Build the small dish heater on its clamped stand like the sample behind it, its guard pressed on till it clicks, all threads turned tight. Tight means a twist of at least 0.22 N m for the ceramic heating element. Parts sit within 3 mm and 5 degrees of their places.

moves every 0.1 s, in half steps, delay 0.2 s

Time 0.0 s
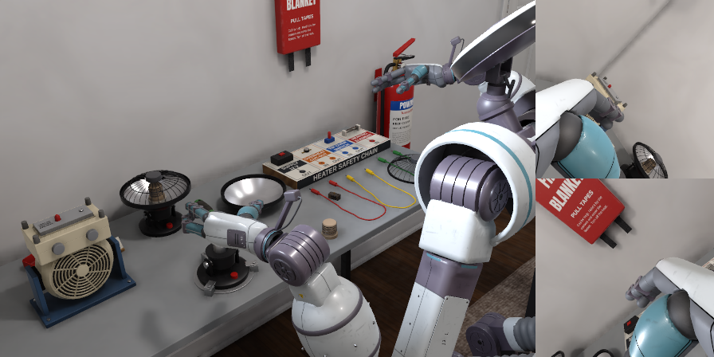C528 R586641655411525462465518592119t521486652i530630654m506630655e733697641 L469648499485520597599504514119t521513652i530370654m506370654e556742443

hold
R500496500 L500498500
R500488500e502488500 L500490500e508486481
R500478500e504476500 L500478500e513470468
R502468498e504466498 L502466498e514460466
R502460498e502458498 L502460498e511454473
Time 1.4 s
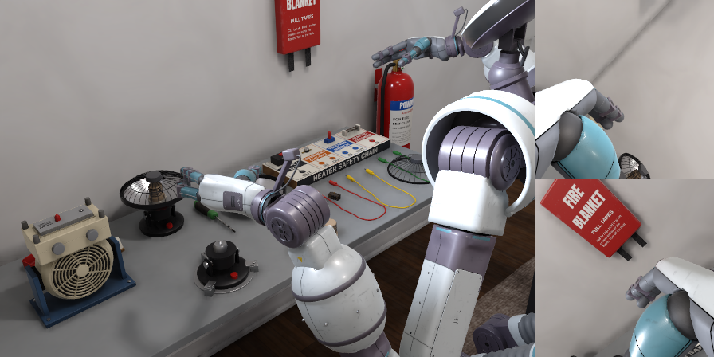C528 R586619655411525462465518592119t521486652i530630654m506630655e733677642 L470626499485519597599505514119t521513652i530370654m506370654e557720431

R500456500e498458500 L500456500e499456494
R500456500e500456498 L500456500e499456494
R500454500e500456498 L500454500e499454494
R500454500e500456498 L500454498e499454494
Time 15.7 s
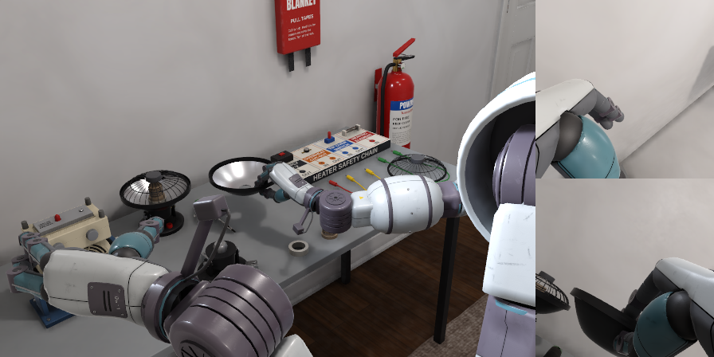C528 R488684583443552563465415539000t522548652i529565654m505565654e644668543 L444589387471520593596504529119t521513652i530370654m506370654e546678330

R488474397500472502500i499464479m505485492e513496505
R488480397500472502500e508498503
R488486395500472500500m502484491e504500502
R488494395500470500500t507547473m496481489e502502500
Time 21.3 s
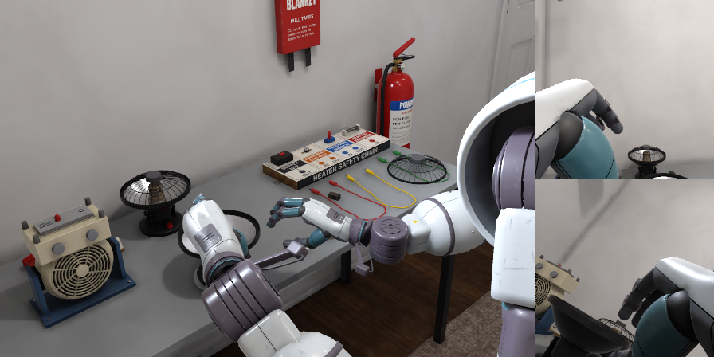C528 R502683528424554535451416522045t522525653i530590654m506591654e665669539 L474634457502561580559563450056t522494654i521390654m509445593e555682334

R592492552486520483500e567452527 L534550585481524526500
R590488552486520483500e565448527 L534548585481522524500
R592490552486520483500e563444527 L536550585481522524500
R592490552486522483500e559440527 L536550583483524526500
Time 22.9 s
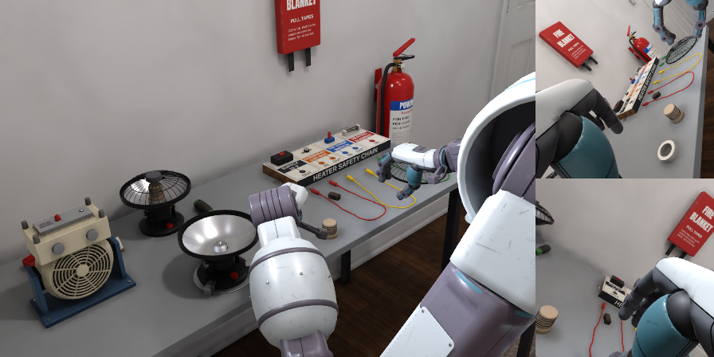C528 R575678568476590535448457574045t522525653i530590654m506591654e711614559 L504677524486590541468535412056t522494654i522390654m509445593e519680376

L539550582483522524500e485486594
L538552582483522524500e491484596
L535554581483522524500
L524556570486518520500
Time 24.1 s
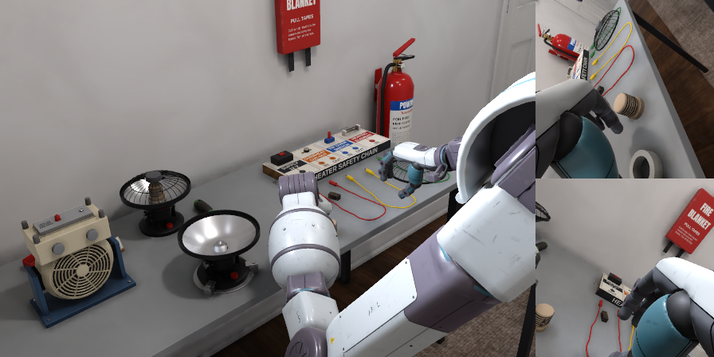C528 R576678568476591535449458575045t522525653i530590654m506591654e712613560 L514705557466590527437500422056t522494654i522390654m509445593e515674414

hold
L496510498t500499499i500504500
L491520495500500502500t500495499i500507500
L489528495t500492500i500510500
L490526499t500490500i500511500
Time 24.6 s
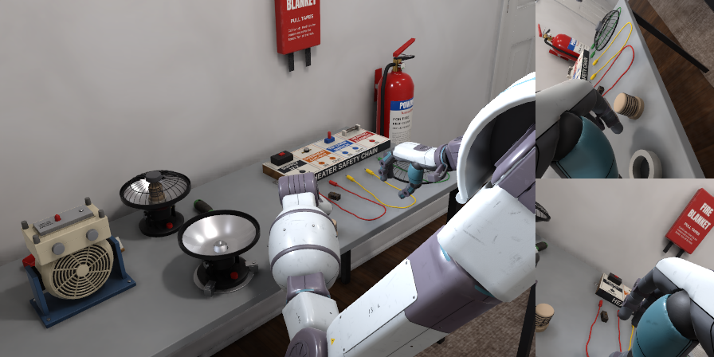C528 R576677568476591535449458575045t522525653i530590654m506591654e712613560 L513706556466590527437500422056t522494653i522390654m509445593e515674413

L490524503502498500500t499489500i500511500
L493522505t500489500i501511500
L494522505500500500500t500490500i501510500
L494520505t500491500i500504500
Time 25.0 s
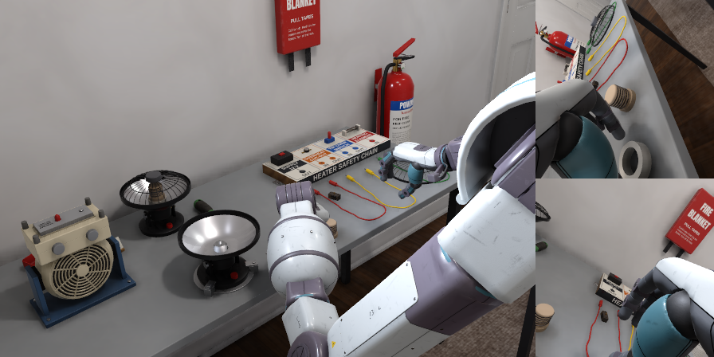C528 R576678568476591535449458575045t522525653i530590654m506591654e712613560 L511711556466590527438500422039t522484653i522403654m509445593e516675412

Lt500501500
Lt501494499i501508499m500500497
L498504500t502488498i502515497m500501496
Lt502485498i502515497
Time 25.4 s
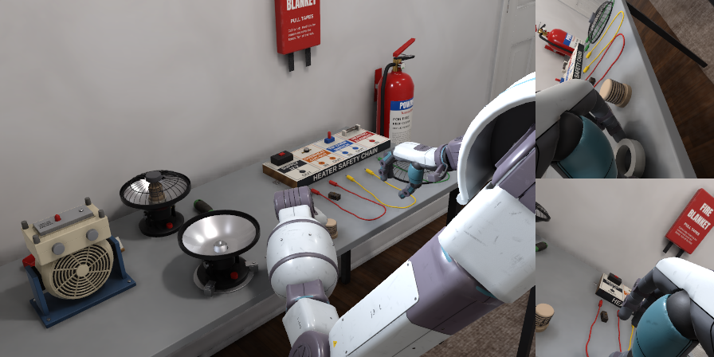C528 R576677568476591535449458575045t522525653i530590654m506591654e712613560 L510715557466590527438500422031t521478653i522408655m509445593e516675412

Lt502483497i502517497m500500496
Li502516497m500500496
Lm500500496
Lm500500496
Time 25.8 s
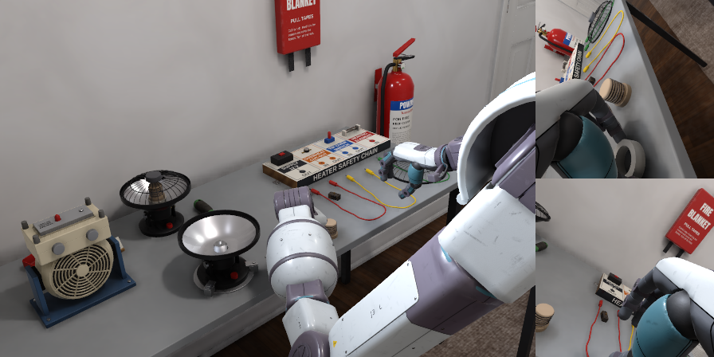C528 R576678568476591535449458575045t522525653i530590654m506591654e712613560 L510715557465590527438500422029t521478653i522410654m509446589e516675412

hold
Lm500500496
L500500500
L500484500m500500497
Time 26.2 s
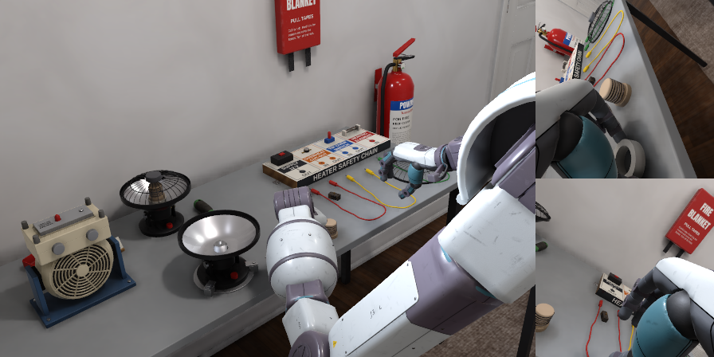C528 R576678568476591535449458575045t522525653i530590654m506591654e712613560 L510715557465590527438500422029t521478653i522410654m509446584e516675412

L500460500
L496430498m500499498
L489412495
L479402490
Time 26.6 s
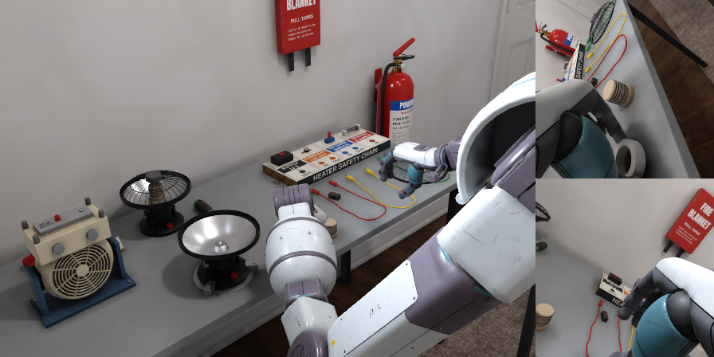C528 R576678568476591535449458575045t522525653i530590654m506591654e712613560 L510713557466590527438500422029t521478653i522410654m509446580e515675413

L468402485e468474506
L458402483e464472504
L453404479
L447406476500498500500
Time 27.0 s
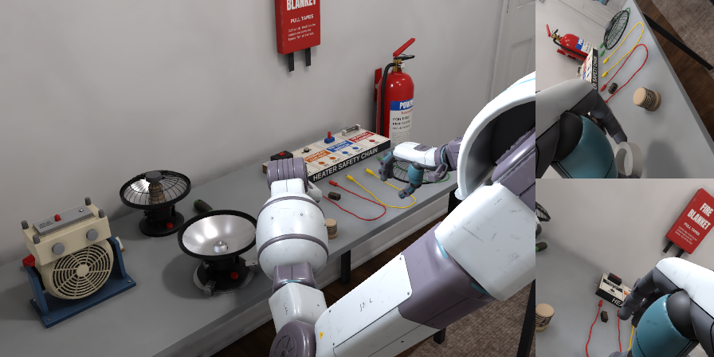C528 R576677568476591535449457575045t522525653i530590654m506591654e712613560 L506692555465590528438500422027t522476653i522412654m509445579e509670414

L438416471
L425448462
L413482458
L404508454
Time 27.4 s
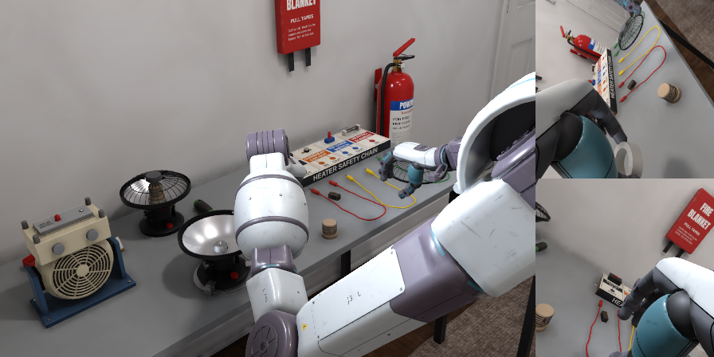C528 R576678568476591535449457575045t522525653i530590654m506591654e712613560 L497675551465590528439501421027t522476653i522412654m509445579e500663413

L400516455
L401512459500498500500
L405506464
L429520476498496500500
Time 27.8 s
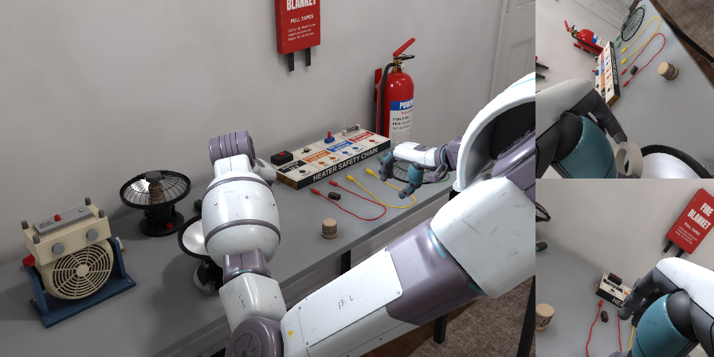C528 R576678568476591535449458575045t522525653i530590654m506591654e712613560 L476672541466590527439500421027t522476653i522412654m509445579e493659404

L458544487
L483556496
L494546499500500502500
L500526500
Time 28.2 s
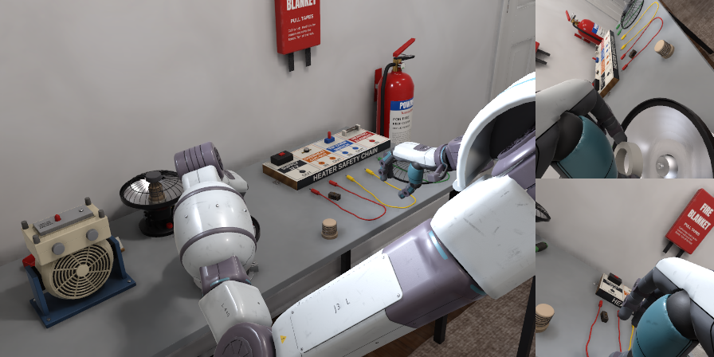C528 R576678568476591535449458575045t522525653i530590654m506591654e712613560 L461677535466590526440500420027t522476653i522412654m509445579e491657400

hold
hold
hold
hold
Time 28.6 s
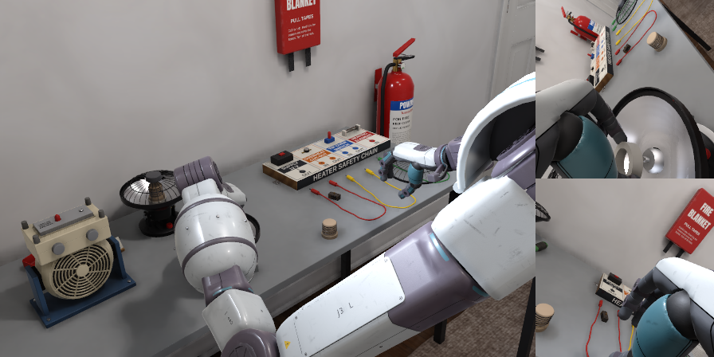C528 R576677568476591535449458575045t522525653i530590654m506591654e712613560 L460683535465590526440500420027t522476653i522412654m509445579e492659399

L508512501
L514524500t501484498i502516497m500499500
L514532498
L506528499
L502528500
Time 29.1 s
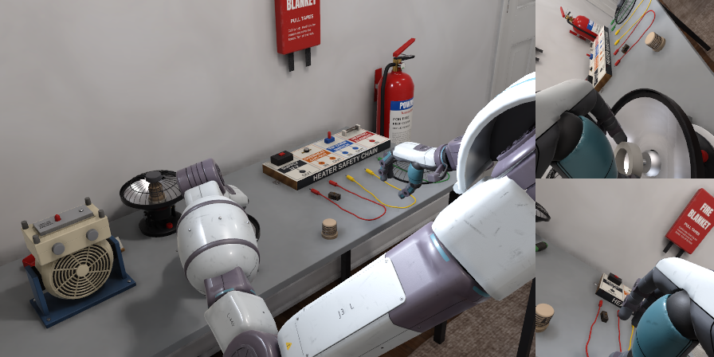C528 R576678568476591535449458575045t522525653i530590654m506591654e712613560 L462686535465590526440500420027t522476653i522412654m509445579e493660398

L500526500
L500524500
L500522500
L500518500
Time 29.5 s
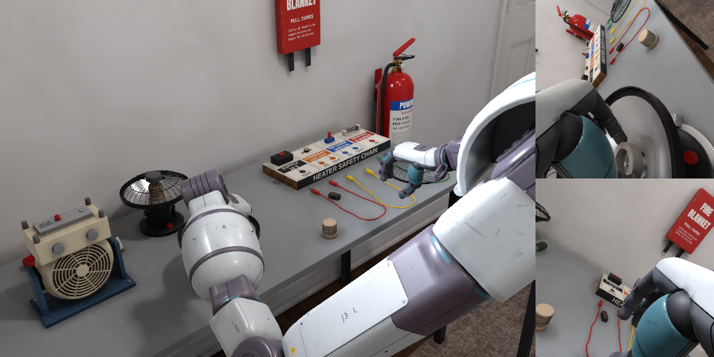C528 R576678568476591535449458575045t522525653i530590654m506591654e712613560 L463691535465590526440500420028t521476653i522412654m509444579e495662397

hold
hold
hold
Rt500499501i500502501m500499500
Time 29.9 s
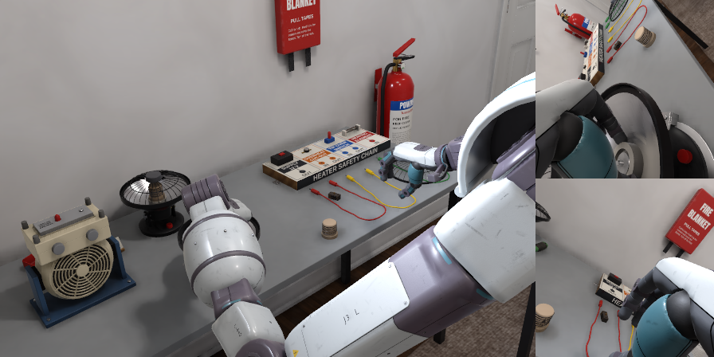C528 R576677568476591535449458575045t522525653i530590654m506591654e712613560 L463694535465590526440500420028t522477653i522412654m509444579e496662397

Rt499491502i498512503m500489496
Rt499477502i495525502m501474476
Rt500468499i493531499m502466452
Rt501470497i494526496m503476446
Ri496515496m502490465
Rm501497488
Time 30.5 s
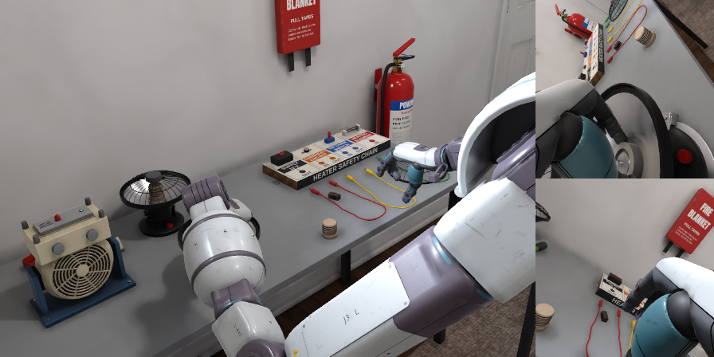C528 R576678568476591535449458575064t521505655i525614657m507564630e712613560 L463694535465590526440500420028t522477653i522412654m509444579e496662397

Rm500500496
hold
hold
R488504503498492496500t500507502i500498501m500500499 L500504502t500489498i501510498
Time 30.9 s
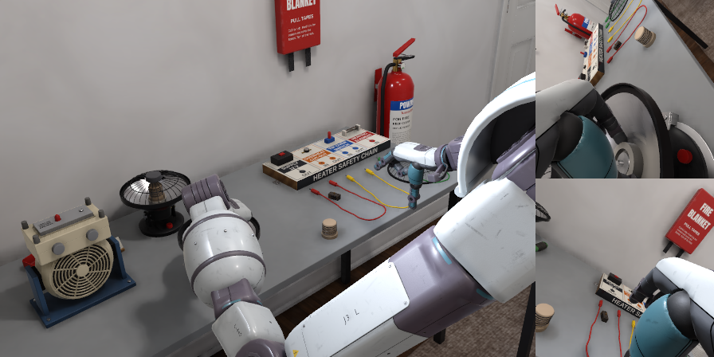C528 R576677568476591535449458575084t522487652i522628653m509554596e712613560 L463694535465590526440500420028t522477653i522412654m509444579e496662397

R474508505495486493500t500510501i500494501 L500506502t500498500i500502500
R459510509495478489500t500513501i500491501 Lt500501500i500499500
R449514510492470487500t500512500i500490501
R441516513490466487500t500510500i500490500 Lt501500500i500499500
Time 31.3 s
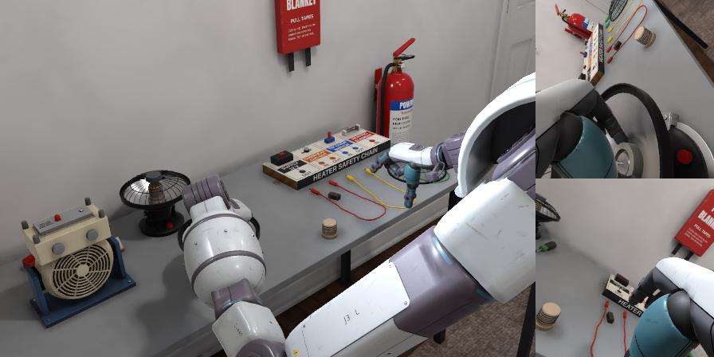C528 R573679569477592532443461572075t522494654i522623654m508554593e711613560 L463694535465590526440500420029t521478653i522412655m509444579e496663397

R439516513490464487500t500510500i500490500 L498502500t501501500i500499500
R439516513490464485500t500506500i500489500 L502486498t501503500i499495500e502502500
R439516513490464485500t499505500i499496500 L506466495t501507500i499489500m500501505
R437514511490464485500t499504500i499495500 L509446493t500510500i499487500m500500507
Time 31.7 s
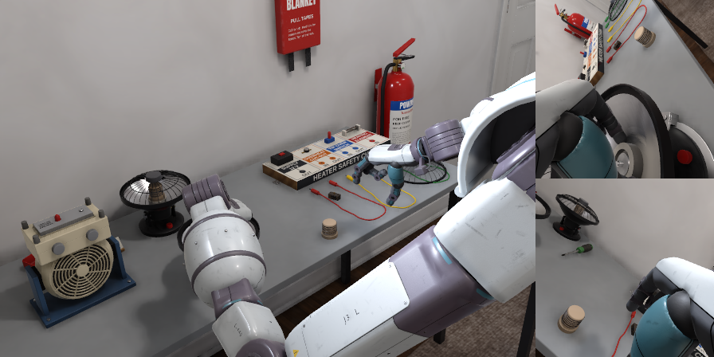C528 R561682570481596521424472558055t522507653i522610655m508554593e705615563 L463694535465590526440499420031t521479653i522411654m509444579e496663397

R439516511490464485500t500513500i501488500m500500498 L511434489t500507500i500490500m500500507
R439516511490464487500t500499500i500499500m500500499 L516432478502496498500t500503500m500500507
R439516511490464487500t500503500i500497500 L518434464504492496500m500501506
R439518511490464485500t500495500i500505500m500500501 L521448439505486493500m500501506
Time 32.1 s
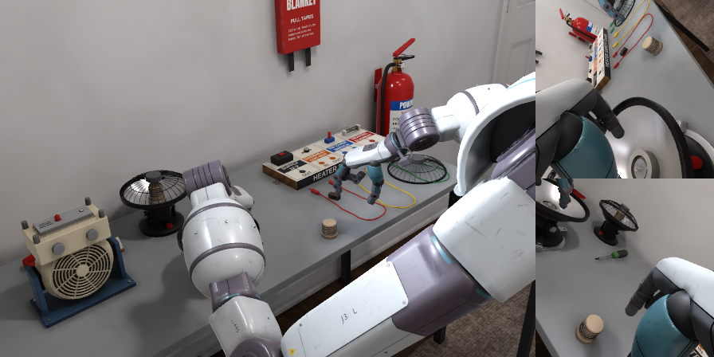C528 R548686572488599511409485538042t521515653i522600655m508555592e695618567 L465682533465590526440500420046t521488653i521398655m509444586e494661396

R439520509490466485500t500498500i500502500 L521458417509478493500
R446534506490470487500 L525474403511474491500
R456546505493476491500e437518509 L527478398511472491500e536526395
R476552503497486494500e460516503 L527486398511472489500e544526394
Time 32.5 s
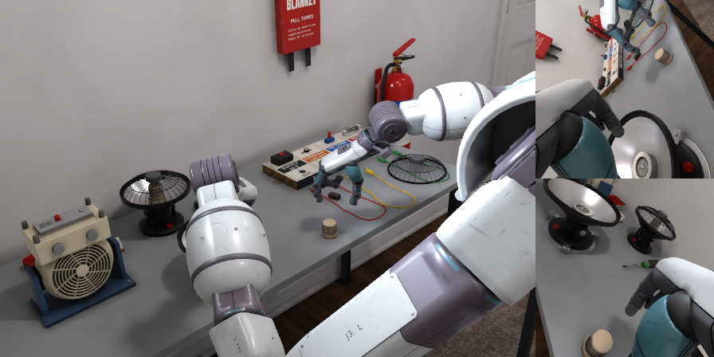C528 R538690574496600503402495517046t521512654i522603655m508554593e680621572 L469673522465590526449505414046t522488653i521397654m509446592e494662385

R492546503 L527494398511472489500e550522394
R502530500 L527504398509472491500e558520389
L527508398509472491500e568516390
L527518398511472491500e578514391
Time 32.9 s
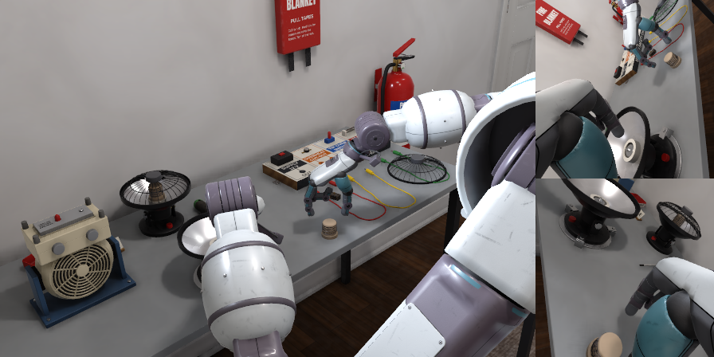C528 R532700575501600500400501506047t521512654i521604655m508554593e670625573 L475669499466590527470517406046t522488653i521397655m509446593e503667363

L525526401511472491500e586512392
L524532407509474491500e593510399
L521528415507476491500e593504413
R500500502 L517526434505482493500
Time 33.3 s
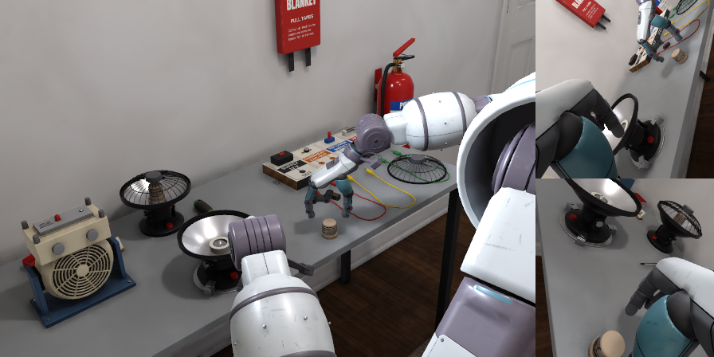C528 R532701574500600500400500506047t521512654i521604655m508554593e670626573 L480673478467590528490526404046t522488653i521397655m509446593e518670340

L513520454504486496500
L505510477
hold
hold
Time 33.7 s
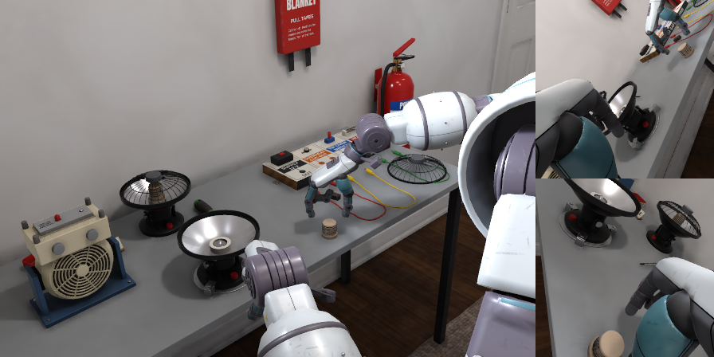C528 R532701574500600500400500506047t521512654i521604655m508554593e670625573 L484677466468591528503530405046t522488653i521397655m509446593e534670325

hold
R504510498t500501500i500499500
R507520495t500505500i500496500
R507528493t500508500i500492500
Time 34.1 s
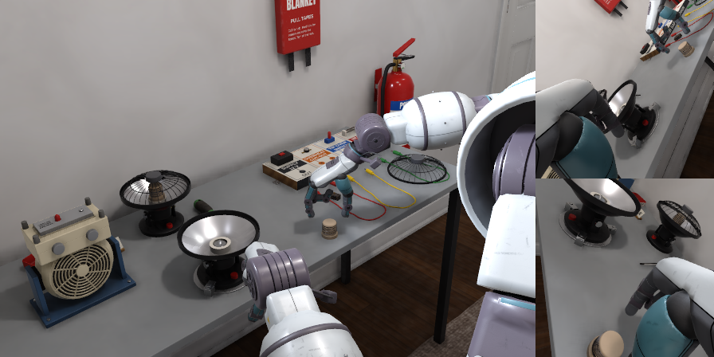C528 R532701575500600500400500506047t521512654i521604655m508554593e670625573 L483677466468591527503530405046t522488653i521397655m509446593e535670324

R504526498t500511500i500490500
R500526500t500511500i501489500
R500524500t500510500i501489500
R500524500t500510500i501489500
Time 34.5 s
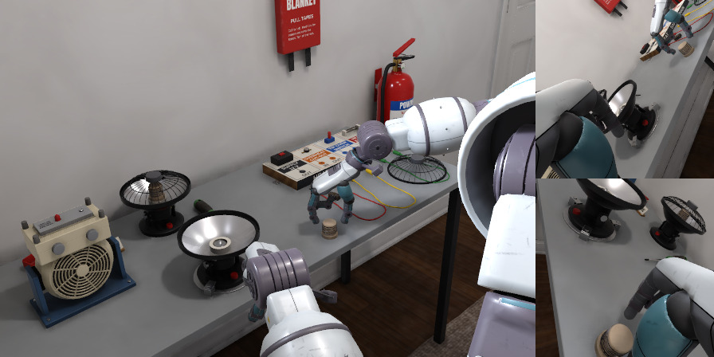C528 R533705574500600500400500506037t521519654i521597655m508554593e671627572 L484677466468591527503530405046t522488653i521397655m509446593e535670324

R500520500t500509500i500494500
R500514500t500503500
Rt500501499i500496499
Rt501507498i502489498m500500497
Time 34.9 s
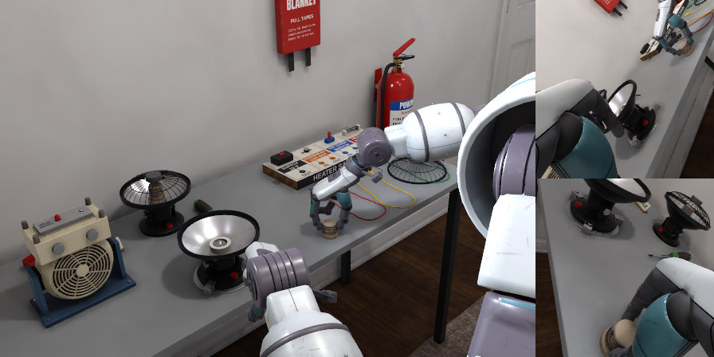C528 R533710574500600500400500506019t521530654i522586655m508554593e670629571 L484677466468591527503530405046t522488653i521397655m509446593e535670325

Rt501514496i502484496m500499496
Rt502517496i503483496
Rt502517496m500500496
Rm500500496
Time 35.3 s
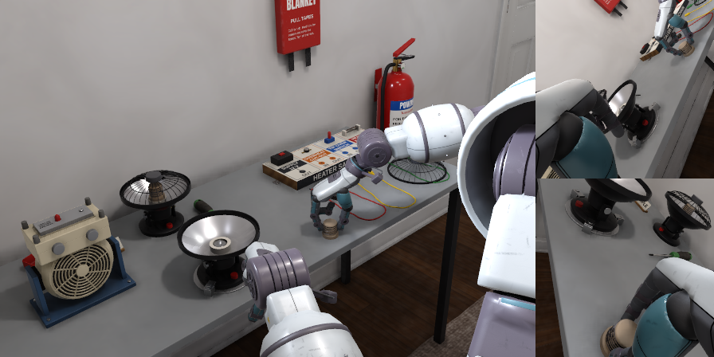C528 R533711574500600500400500506018t521530653i523583655m509554590e670629571 L484678466468591527503530405046t522488653i521397655m509446593e535670324

Ri502484496m500500496
Rm500500496
hold
R500496500m500500496
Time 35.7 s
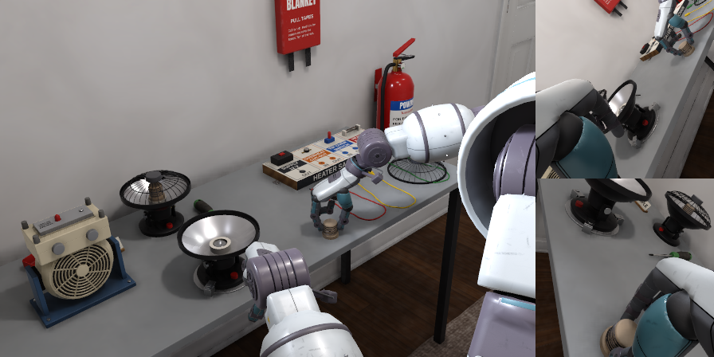C528 R533711574500600500400500506018t521531653i523583655m509554586e670629571 L484677466468591527503530405046t522488653i521397655m509446593e535670325

R500478500
R500456500m500501497
R495432493498494502500
R488424483498486500500
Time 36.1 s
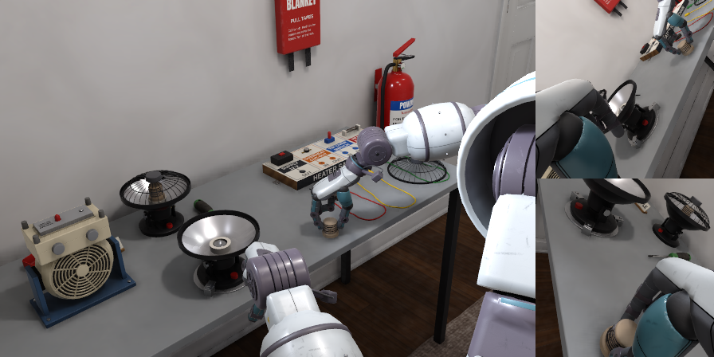C528 R533708574500600500400500506018t521531653i523583655m509554581e670629571 L483678466468591527503530405046t522488653i521397655m509446593e535671324

R479440472500474500500m500501499
R472468467500464500500
R469490461500460500500
R469492461498460500500
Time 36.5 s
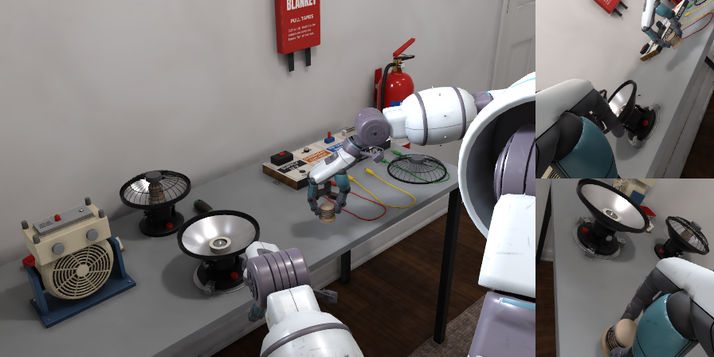C528 R530695570499600500400499493019t521531653i523583655m509556579e670624573 L484677466468591527503530405046t522488653i521397654m509446593e535670325

R469492461500462498500
R469490459500462498500e448504506
R469490457500460500500e448504504
R471486453498460500500e448506502
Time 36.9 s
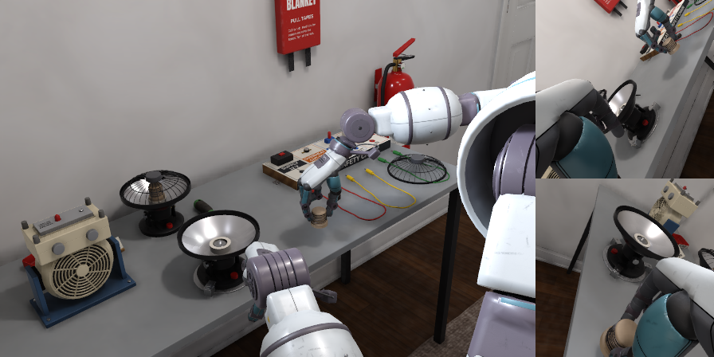C528 R525694563500600500405500468019t521531653i523583655m509556579e661625574 L484677466468591527503530405046t522488653i521397655m509446593e535671325

R468482447498460500500e444506500
R469480441500462498500
R468472433500462500500
R470466427500462500500
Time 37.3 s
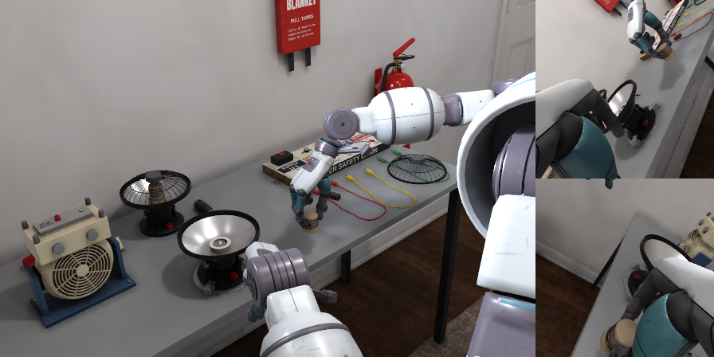C528 R518691551500600499420499440019t521531653i523583655m509556579e650626575 L484678466468591527503530405046t522488653i521397655m509446593e535671325

R468458417500462500500
R468450409500462498500
R466446409500462498500
R460446416500464498500e415486492
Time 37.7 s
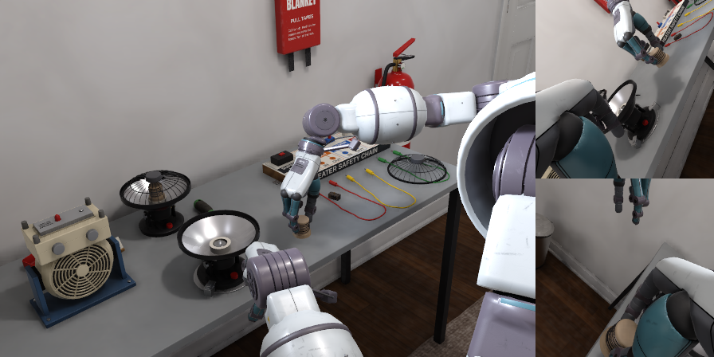C528 R511683536500600500439499421019t521531653i523583655m509556579e637627574 L484677466468591527503530405046t522488653i521397655m509446593e535671325

R454452433500464500500
R448460454498462500500
R443470476498460498500
R437476493500460498500
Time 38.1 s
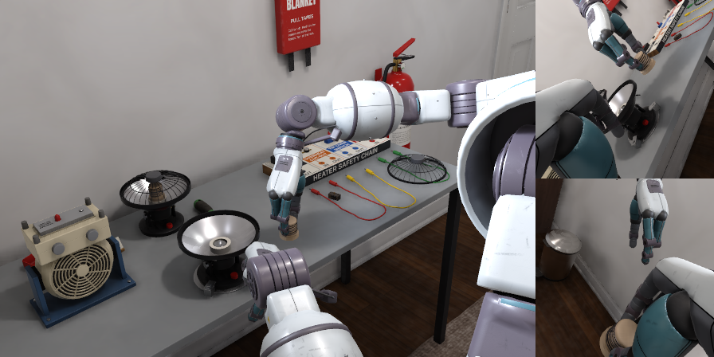C528 R503673520500600500462500407019t521531653i523583655m509556579e620625572 L484677466468591527503530405046t522488653i521397655m509446593e535671325

R432482508500462500500
R430488518500462500500
R429490530502462500500e397464459
R428494536502460500500e394456454
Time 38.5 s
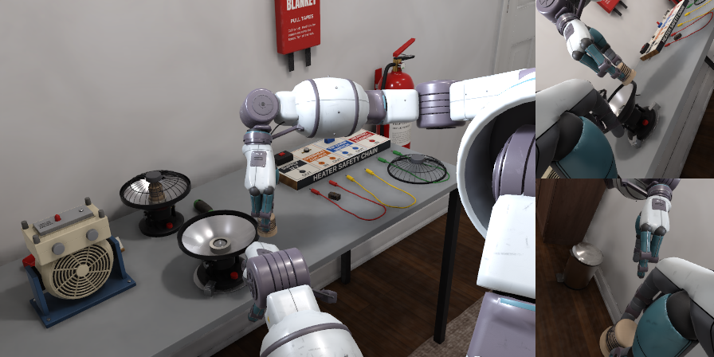C528 R490668519500600499490499401019t521531653i523583655m509556579e599623566 L483678466468591527503530405046t522488653i521397655m509446593e535671325

R426496541502460502500
R426500541502462502500
R428500540504464502500t503517497
R434504538504466500500
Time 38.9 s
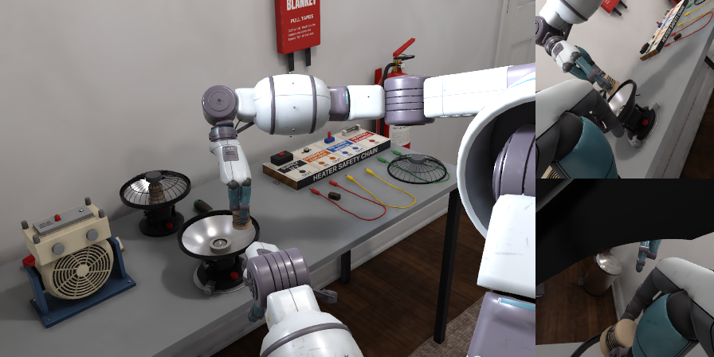C528 R475667527500600498519498402019t521531653i523583655m509556579e578615556 L484678466468591527503530405046t522488653i521397655m509446593e535671325

R449524530504472500500
R462546520504480500500
R479558512504488500500e446482434
R491552507e471490461
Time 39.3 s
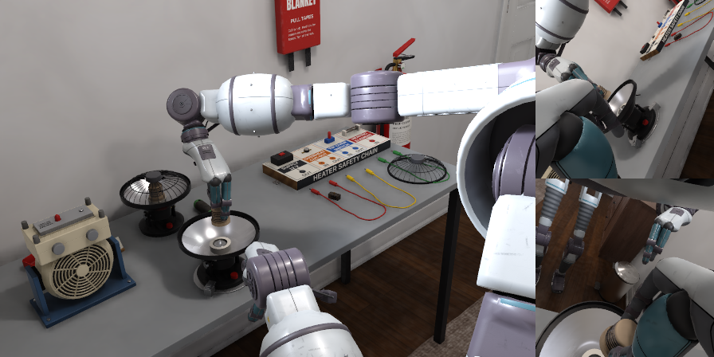C528 R463670534501600498540498408019t522531653i523583655m509556579e556606539 L483678466468591527503530405046t522488653i521397655m509446593e535671325

R499534506506500501500e493498489
hold
hold
hold
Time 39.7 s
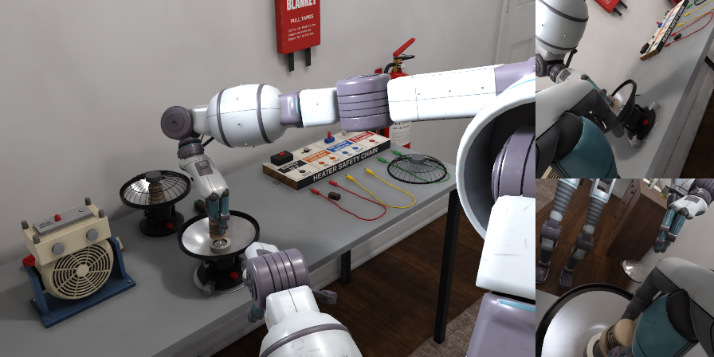C528 R461679535501600500543499410019t522531654i523583655m509556579e548604529 L483677466468591527503530405046t522488653i521397655m509446593e535671325

hold
hold
L500500500
R500498502
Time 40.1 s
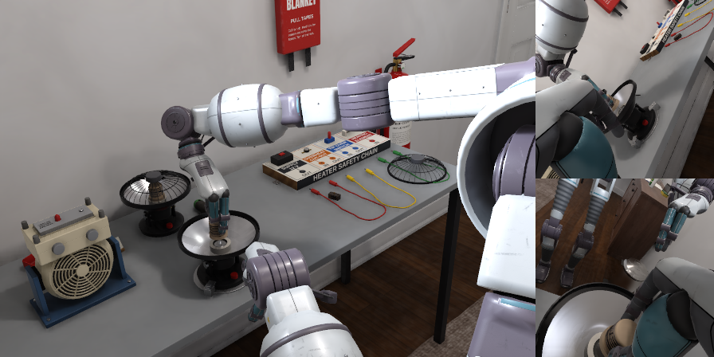C528 R461679535501600500543500410019t522531654i523583655m509556579e548604529 L483678466468591527503530405046t522488653i521397655m509446593e535671325

hold
hold
hold
R502510502
R502520502
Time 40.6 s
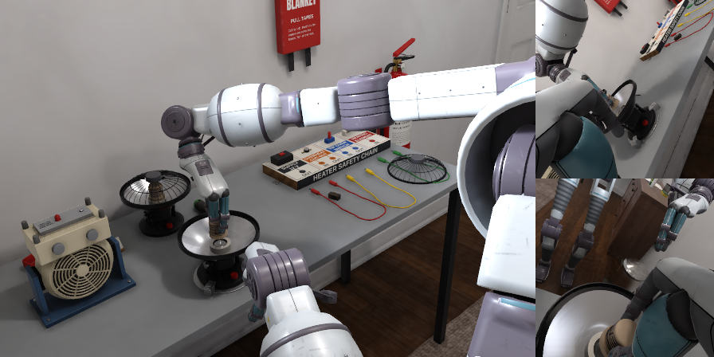C528 R461679535501600500543500410019t522531654i523583655m509556579e548604529 L484678466468591527503530405046t522488653i521397655m509446593e535671324

R502524502
R500518500
R500514500
R500512500
